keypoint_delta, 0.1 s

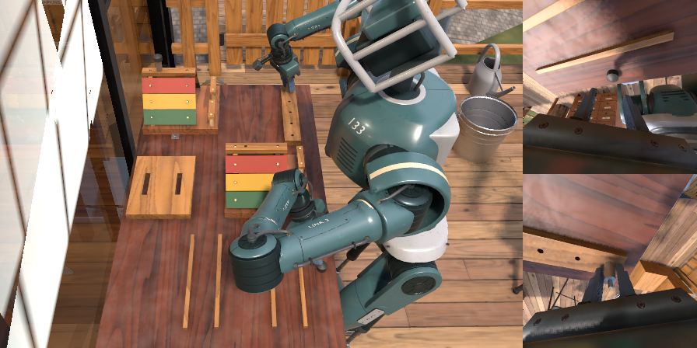R 110 1056 1417, 21 97 13, -52 0 85, 24. L 164 1029 731, 42 88 -24, 49 0 87, 46. Base. Camera 1098, 1 72 69, 100 -2 0

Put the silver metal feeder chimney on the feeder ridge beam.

R500500500493501512507501488 L500500500 B500500500
